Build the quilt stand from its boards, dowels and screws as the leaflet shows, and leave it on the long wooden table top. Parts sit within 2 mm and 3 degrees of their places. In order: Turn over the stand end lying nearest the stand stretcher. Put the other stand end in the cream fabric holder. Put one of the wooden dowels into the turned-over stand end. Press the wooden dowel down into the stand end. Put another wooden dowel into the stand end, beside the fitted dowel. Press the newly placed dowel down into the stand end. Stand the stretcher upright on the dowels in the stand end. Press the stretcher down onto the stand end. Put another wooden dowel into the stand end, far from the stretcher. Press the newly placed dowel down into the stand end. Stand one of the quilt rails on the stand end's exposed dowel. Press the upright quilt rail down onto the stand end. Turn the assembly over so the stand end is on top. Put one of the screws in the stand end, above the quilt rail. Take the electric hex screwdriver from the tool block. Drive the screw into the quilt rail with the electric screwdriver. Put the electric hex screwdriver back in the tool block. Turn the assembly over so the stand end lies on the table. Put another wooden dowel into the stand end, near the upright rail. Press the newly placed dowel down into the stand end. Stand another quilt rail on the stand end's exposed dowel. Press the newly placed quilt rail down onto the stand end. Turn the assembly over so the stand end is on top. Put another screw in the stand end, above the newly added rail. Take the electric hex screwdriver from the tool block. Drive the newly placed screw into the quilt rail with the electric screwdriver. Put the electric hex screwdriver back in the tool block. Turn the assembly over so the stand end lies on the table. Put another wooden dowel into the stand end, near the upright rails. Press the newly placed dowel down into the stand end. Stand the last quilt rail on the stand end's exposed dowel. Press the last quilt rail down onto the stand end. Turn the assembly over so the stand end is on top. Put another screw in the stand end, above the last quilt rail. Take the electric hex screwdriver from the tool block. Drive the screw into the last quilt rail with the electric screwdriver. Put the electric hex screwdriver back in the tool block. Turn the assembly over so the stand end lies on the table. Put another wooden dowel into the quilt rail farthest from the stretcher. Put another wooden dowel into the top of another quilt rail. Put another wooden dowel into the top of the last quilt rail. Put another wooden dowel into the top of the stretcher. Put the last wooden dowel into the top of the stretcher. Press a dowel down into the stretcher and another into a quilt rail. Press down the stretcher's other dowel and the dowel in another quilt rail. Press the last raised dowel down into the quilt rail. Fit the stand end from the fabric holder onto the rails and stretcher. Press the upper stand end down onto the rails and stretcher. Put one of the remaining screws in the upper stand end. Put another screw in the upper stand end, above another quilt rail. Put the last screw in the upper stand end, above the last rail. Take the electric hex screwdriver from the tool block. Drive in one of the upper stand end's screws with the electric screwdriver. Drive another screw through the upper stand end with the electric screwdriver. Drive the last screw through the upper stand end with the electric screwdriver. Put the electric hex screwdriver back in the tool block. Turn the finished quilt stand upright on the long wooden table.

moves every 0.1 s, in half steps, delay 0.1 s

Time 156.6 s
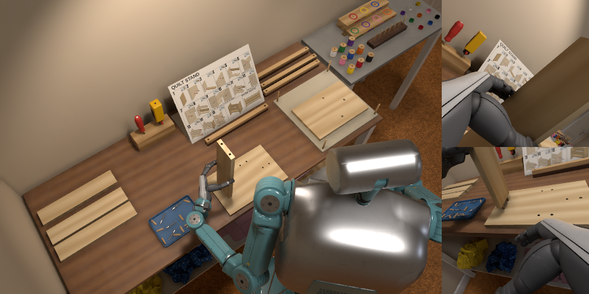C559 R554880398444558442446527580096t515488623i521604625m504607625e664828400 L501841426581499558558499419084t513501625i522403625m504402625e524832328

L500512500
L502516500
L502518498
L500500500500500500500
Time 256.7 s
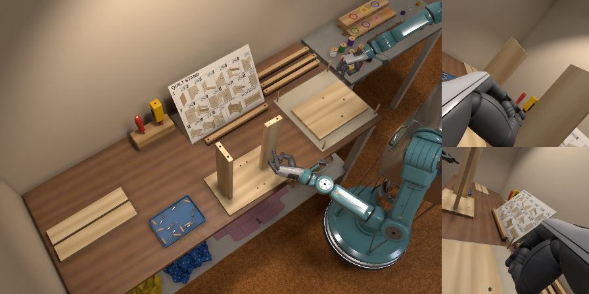C559 R632846548472592473404472501000t521544580i517548624m506544574e730774577 L548830443460506592591518538000t521456580i517452625m506457575e648836368

L457398462471538530500e400404399
L457396462469538529500
L457394464471538530500
L457396466472538528500
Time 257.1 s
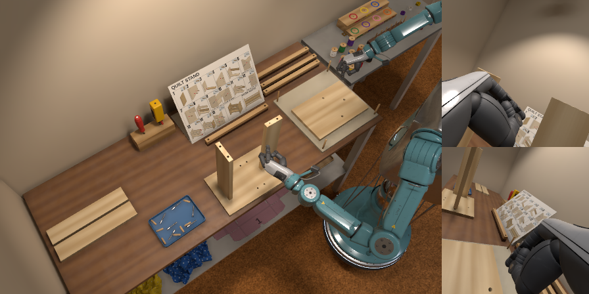C559 R632846548472592473404472501000t521544580i517548624m506544574e730774577 L540809435484520597590543506000t521456580i517452625m506457575e628816351

L457396466472538528500
L457396466471538530500
L466408477471538530500
L480430494471538530500e428426524
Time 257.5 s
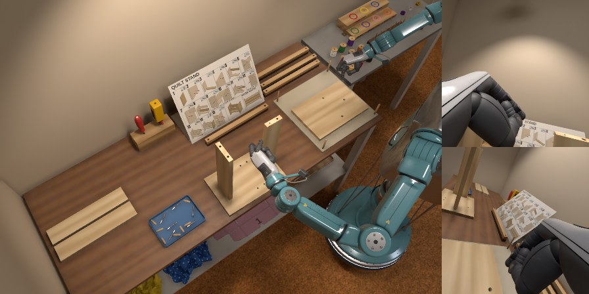C559 R632846548472592473404472501000t521544580i517548624m506544574e730774577 L532789429505539592576558472000t521456580i517452625m506457575e611796349

L497458516472538528500e441440529
L513484535472536528500e449460534
L526502550472536528500
L531506559471538530500
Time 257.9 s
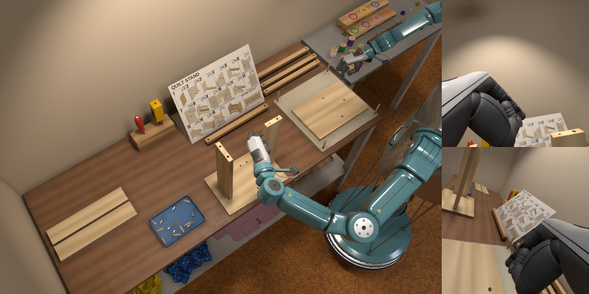C559 R632846548472592473404472501000t521544580i517548624m506544574e730774577 L535785436519561576548562438000t521456580i517452625m506457575e600787356

L531508561471538530500
L531506563471538530500
L531506563469538529500
L531506561469540529500
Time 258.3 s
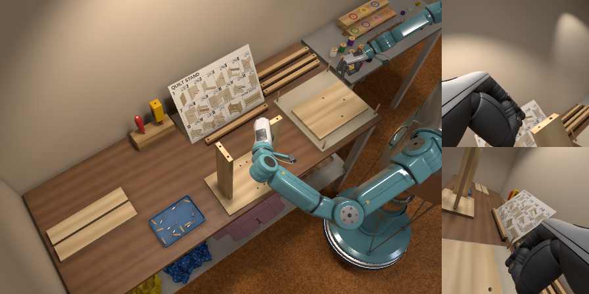C559 R632846548472592473404472501000t521544580i517548624m506544574e730774577 L542787448523581555515553416000t521456580i517452625m506457575e591788368

L531506561471538530500
L533508561472538528500
L530514553476532524500
L521528536485522517500
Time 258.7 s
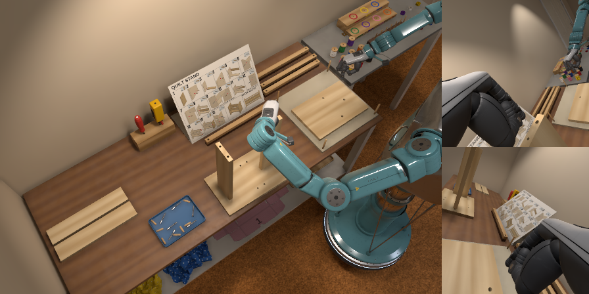C559 R632846548472592473404472501000t521544580i517548624m506544574e730774577 L548791459517593533484536408000t521456580i517452625m506457575e584785382

L510536519491512509500
L503534506496506504500
L502524502
L500512500
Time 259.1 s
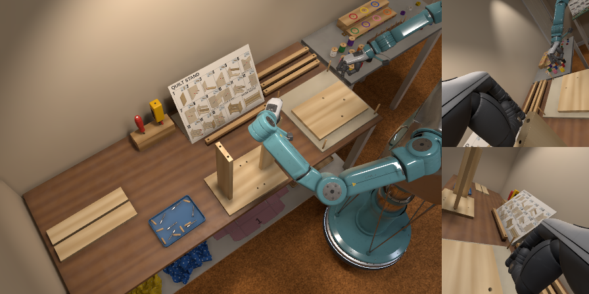C559 R632846548472592473404472501000t521544580i517548624m506544574e730774577 L549797460516594530479533408000t521456580i517452625m506457575e584787384

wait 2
L500500500
hold
L502502500
L502504502
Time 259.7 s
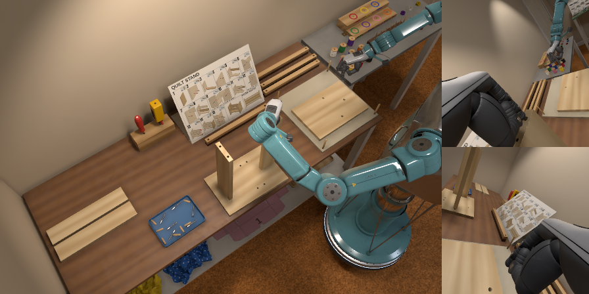C559 R632846548472592473404472501000t521544580i517548624m506544574e730774577 L549797460516594530479533408000t521456580i517452625m506457575e584787384

L502508502
L502514500
L500516500
L500518500
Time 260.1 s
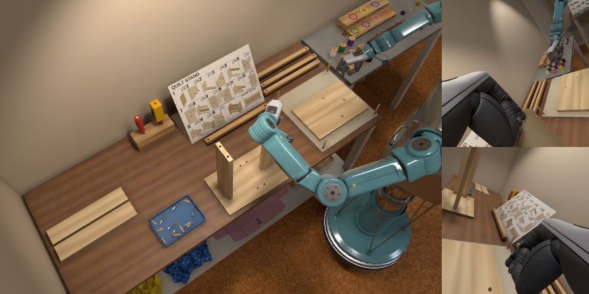C559 R632846548472592473404472501000t521544580i517548624m506544574e730774577 L549798461516594531480533408000t521456580i517451625m506457575e585788384

L500522500
L498524500
L498528500i500502499
L498532500
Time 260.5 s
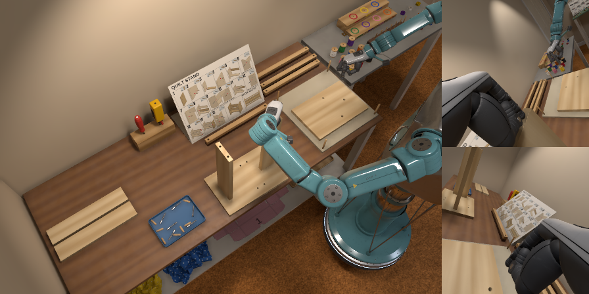C559 R632846548472592473404471501000t521544580i517548624m506544574e730774577 L550800461516594532480535408000t521456580i517451625m506457575e585788383

L498534500
L498538500i500501500
L498542500i499500500
L498544500i500502500
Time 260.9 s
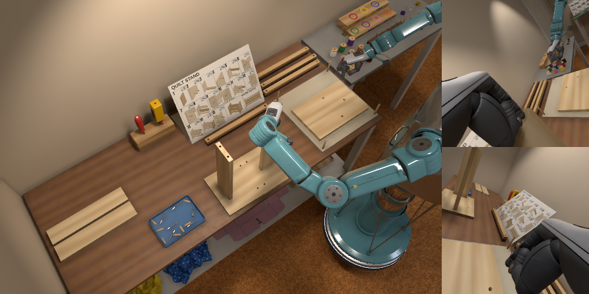C559 R633846548472592473404471501000t521544580i517548624m506544574e729774577 L550801460516593533480535409000t521456580i517449626m506457575e585789383

L498542502i500505498
Li501507498
Li501506498
hold
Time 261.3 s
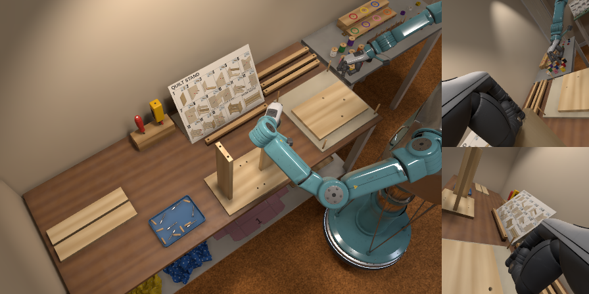C559 R633846548472592473404471501000t521544580i517548624m506544574e729774577 L550801461516593533480536409000t521456580i517451625m506457575e585789383

hold
L496546500i501506498
L496552500
hold
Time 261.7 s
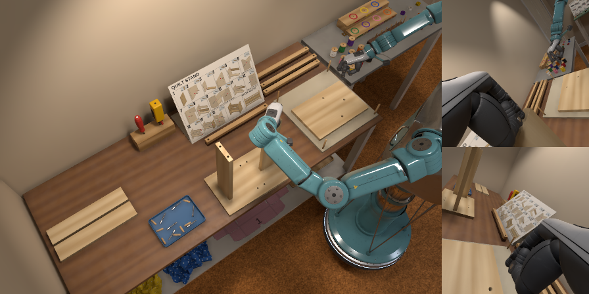C559 R633846548472592473404471501000t521544580i517548624m506544574e729774577 L550802461516593534480536409000t521456580i517450625m506457575e585790382

hold
L496548500
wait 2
R499482508498502500500 L498502500496500500500
R503460514496504498500 L500462500500500500500i501507498
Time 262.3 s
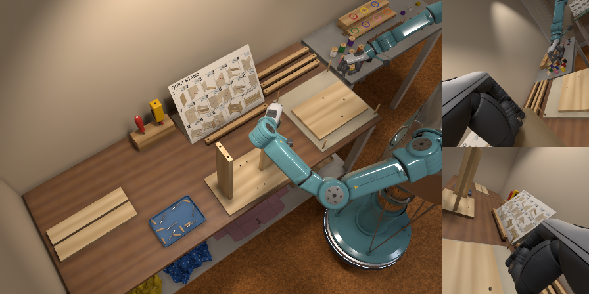C559 R633845549472592473404471502000t521544580i517548624m506544574e730773577 L550801460516593533480536409000t521456580i517452625m506457575e585789382

R510434523496506498500 L500446502i501507498
R518420526496508498500 L502452498i500499500
R514436523496510498500e515432489 L502476498
R507464515e517474493 L500494500
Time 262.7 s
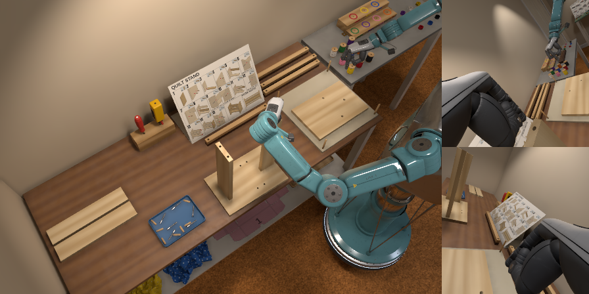C559 R635830554471592472404473508000t521544580i517548624m506544574e733757575 L550793460515593534479537409000t521457580i518456623m506457575e584786383

R503480506e522504498
R504478504498500500500e526512500
R508478505e524514500
R505478508498502500500
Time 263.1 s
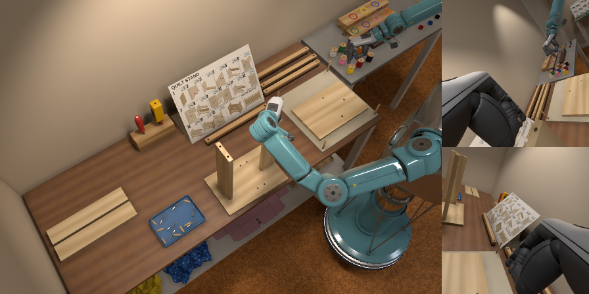C559 R636826555472592471404473509000t521544580i517548624m506544574e738758575 L550793460516593534480536409000t521457580i518456623m506457575e584786383

R503480508
R503478508498502500500
R505478506498502500500e518508498
R507466511496504500500e526510496
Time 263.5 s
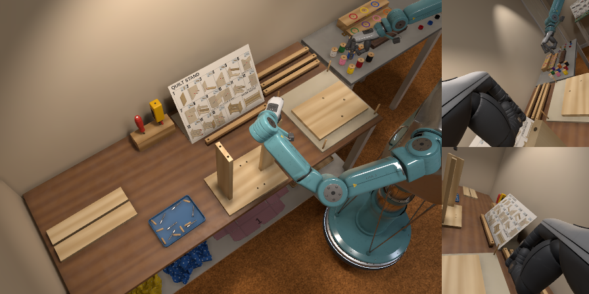C559 R638821557472591470404474512000t521544580i517548624m506544574e741759575 L550793460516593534480536409000t521457580i518456623m506457575e584786383

R514434523494508497500e543516494
R519404532494510497500e551514490
R525394536494512497500e543506490
R525394536492512497500
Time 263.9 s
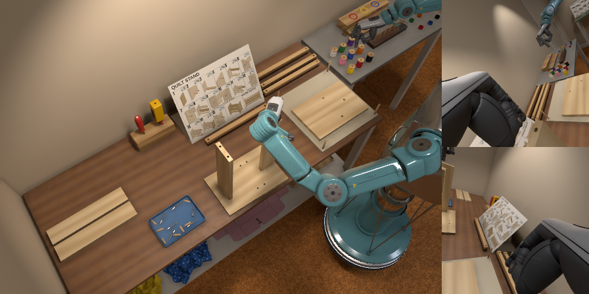C559 R642801563471590469405476520000t521544580i517548624m506544574e750762573 L550793460516593534480536409000t521457580i518456623m506457575e584786383

R521394538492512495500
R519400534492510495500
R518414530494508497500
R516432523496506500500
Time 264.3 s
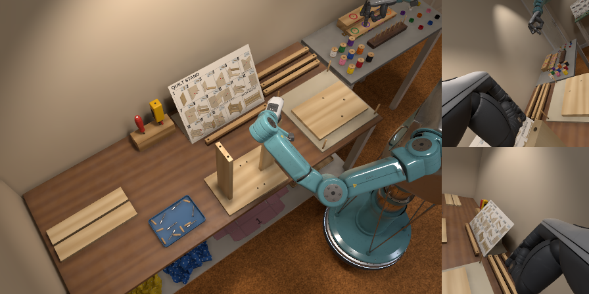C559 R646783569471589466406479527000t521544580i517548624m506544574e753759571 L550793460516593534480536409000t521457580i518456623m506457575e584786383

R511452517496506500500
R505472510
hold
R500498500
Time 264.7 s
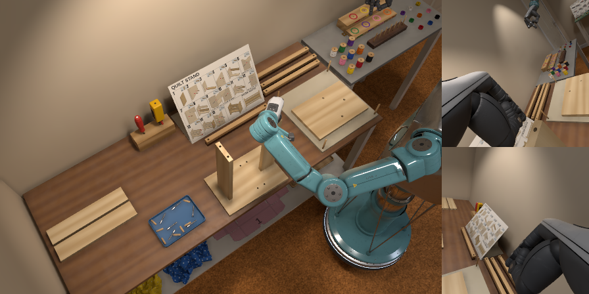C559 R647776572470589466407480530000t521544580i517548624m506544574e753758571 L550793460516593534480536409000t521457580i518456623m506457575e584786383

hold
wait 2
B500503499
B501509497
B502517495
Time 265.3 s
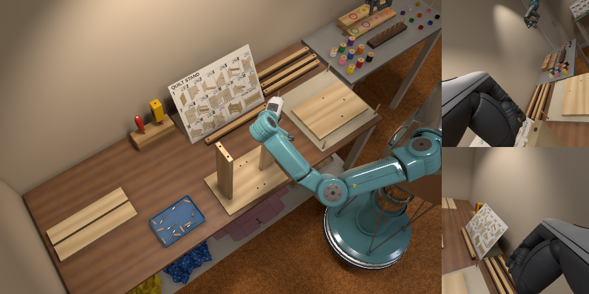C559 R647776571470589466407480530000t521544580i517548624m506544574e753758570 L549793460516593534479536409000t521457580i518456623m506457575e583786382

B503525493
B504532490
B505538488
B506544486
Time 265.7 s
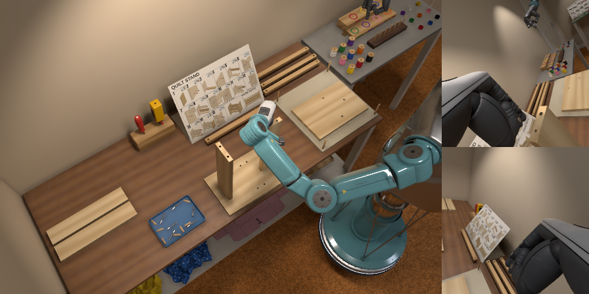C559 R641776563469589467408480533000t521544580i517548624m506544574e747758559 L540793455517593533477536410000t521457580i518456623m506457575e572786376

B506550485
B507555483
B508560482
B509564480
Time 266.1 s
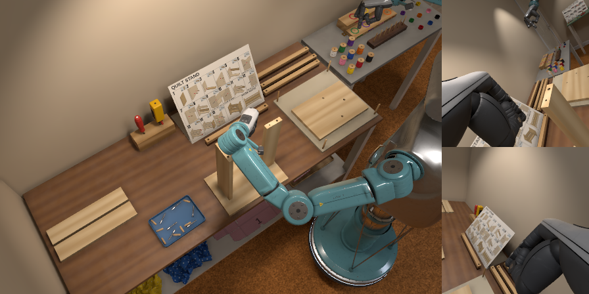C559 R630776549467589468410480537000t521544580i517548624m506544574e735758539 L523793446518593532472536411000t521457580i518456623m506457575e551786366

B509566479
B509568479
B509570479
B509570478
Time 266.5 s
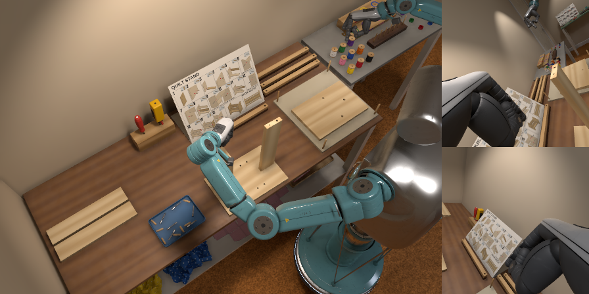C559 R615776532465589470412480543000t521544580i517548624m506544574e720758516 L502793436520593531466536413000t521457580i518456623m506457575e525786355

B510570478
B510569479
B509567479
B508564480
